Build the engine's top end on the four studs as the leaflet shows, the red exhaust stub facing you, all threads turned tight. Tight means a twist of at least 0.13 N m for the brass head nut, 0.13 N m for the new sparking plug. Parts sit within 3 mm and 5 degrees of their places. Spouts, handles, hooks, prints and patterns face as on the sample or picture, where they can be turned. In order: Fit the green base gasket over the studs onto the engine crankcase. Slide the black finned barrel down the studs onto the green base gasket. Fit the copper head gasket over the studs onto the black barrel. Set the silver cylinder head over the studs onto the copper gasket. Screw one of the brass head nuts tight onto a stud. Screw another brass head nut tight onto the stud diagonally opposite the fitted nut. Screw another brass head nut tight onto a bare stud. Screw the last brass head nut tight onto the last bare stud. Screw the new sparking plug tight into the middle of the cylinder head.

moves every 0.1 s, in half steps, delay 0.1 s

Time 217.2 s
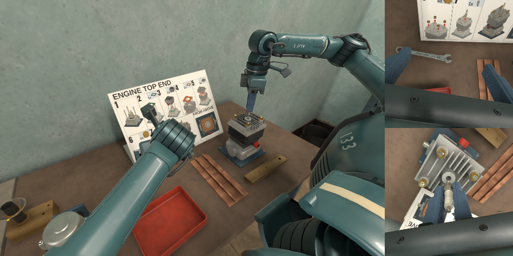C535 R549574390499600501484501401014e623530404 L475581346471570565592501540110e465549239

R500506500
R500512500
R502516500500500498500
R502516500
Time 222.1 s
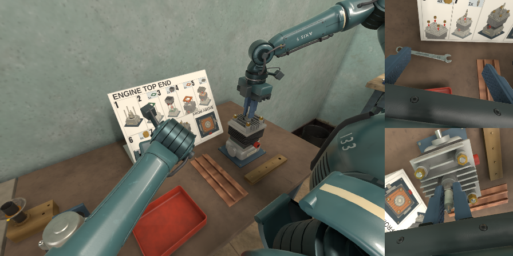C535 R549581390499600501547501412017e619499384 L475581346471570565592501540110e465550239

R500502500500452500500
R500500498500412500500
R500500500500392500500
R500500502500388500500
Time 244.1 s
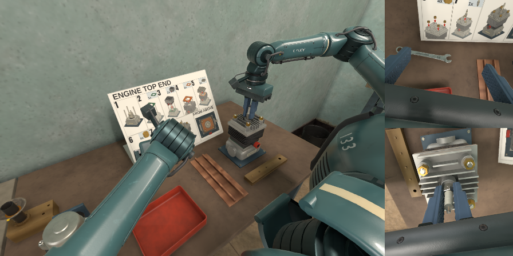C535 R550582390499600501455499589015e624523402 L475581346471570565592501540110e465549239

R498502500500612500500
R498502500500610500500
R500502500500610500500
R500502500500612500500
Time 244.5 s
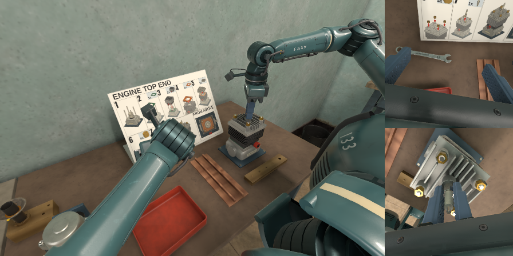C535 R550582390499600501533499594015e624519400 L475581346471570565592501540110e465549239

R498502500500612500500e496472484
R498502500500612500500
R498502500500612500500
R500502502500612500500
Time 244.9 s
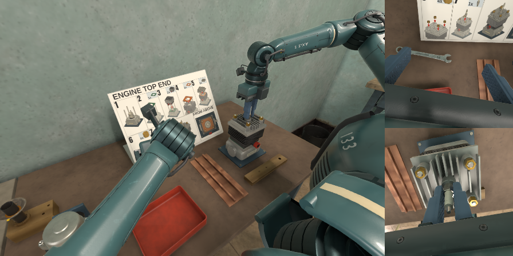C535 R550582390499600501591500541015e623514397 L475581346471570565592501540110e465549239

R500502502500610500500e495470480
R500502502500610500500
R500502502500612500500
R500502502500612500500
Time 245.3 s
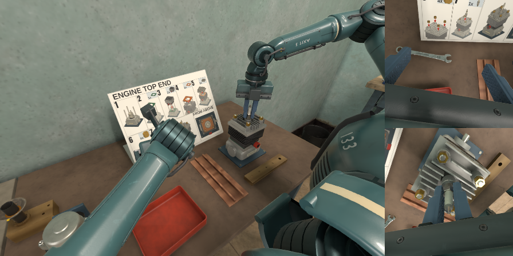C535 R550582390499600501593501463015e622508392 L475581346471570565592501540110e465549239

R500502502500612500500
R500500502500604500500
R500500502500566500500
R500500502500526500500
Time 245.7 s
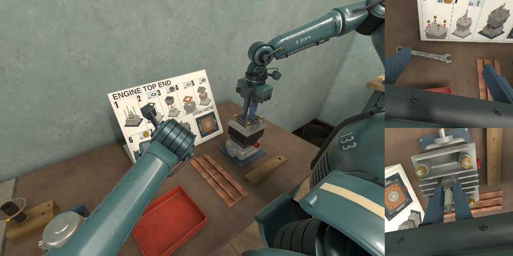C535 R550582390499600501551501414015e621503389 L475581346471570565592501540110e465549239

hold
hold
R500500502500496500510
R500500502500488500508
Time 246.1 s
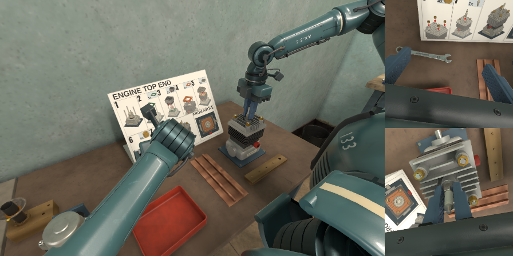C535 R550582390499600501547501412015e621503388 L475581346471570565592501540110e465549239

R500500500500454500500
R500500498500418500500
R500502498500398500500e505524520
R500502500500396500500
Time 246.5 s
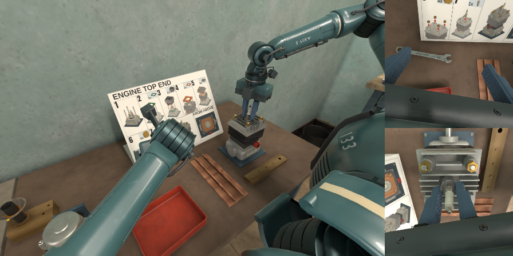C535 R550582390499600501584501445023e622506391 L475581346471570565592501540110e465549239

R500500500500396500500
R500500500500394500500
R500500500500394500500
R500500500500396500500
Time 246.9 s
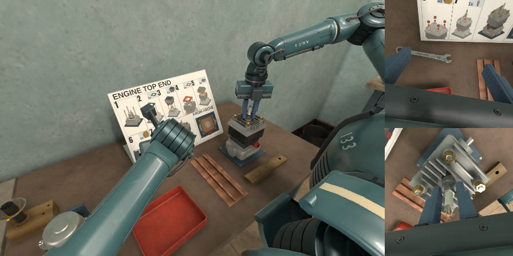C535 R549582390499600501600501509023e623511395 L475581346471570565592501540110e465549239

R500500500500396500500e501522513
R500500500500394500500
R500500500500394500500
R500500500500396500500
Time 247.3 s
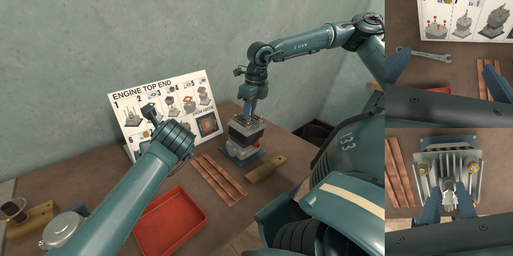C535 R549582390499600501559500581023e624518399 L475581346471570565592501540110e465550239

R500500500500396500500e499520510
R500500500500394500500
R500500500500394500500
R500502500500394500500
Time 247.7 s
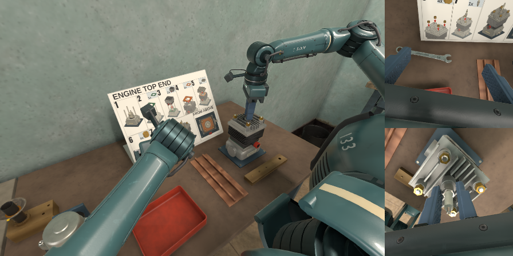C535 R549582390500600501487499599023e624522401 L475581346471570565592501540110e465550239

R500500500500396500500e498516508
R500500498500396500500
R500500500500394500500
R500502500498394500500
